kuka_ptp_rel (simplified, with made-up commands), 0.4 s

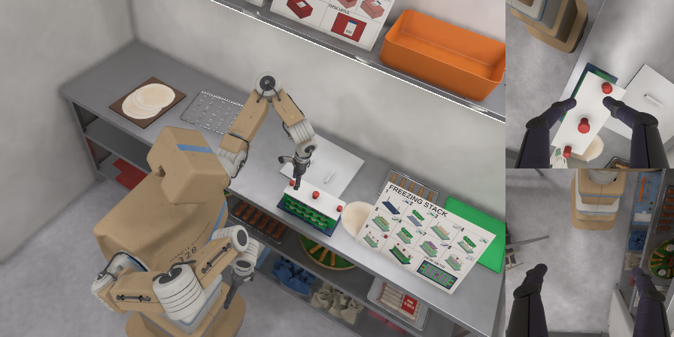R joints 136 -1 -103 106 -62 40 113, 283 -34 242, 0 0 -100, 0 100 0, 126, tips 0 -74 146, 0 74 147. L joints 10 125 -9 131 -67 27 70, 227 476 197, 1 1 -100, -49 87 0, 40, tips 0 28 146, 0 -28 147. Torso joints 531. Base. Camera 466 -457 1414, -27 57 -78, 85 52 9

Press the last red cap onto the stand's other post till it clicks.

R: PTP_REL {A1 0.12, A2 -0.17, A3 0.15, A4 -0.05, A5 -0.04, A6 0.10, A7 0.16}
L: PTP_REL {A1 -16.07, A2 8.21, A3 23.70, A4 2.90, A5 7.00, A6 5.28, A7 21.18}
L: GRIP(39.9)
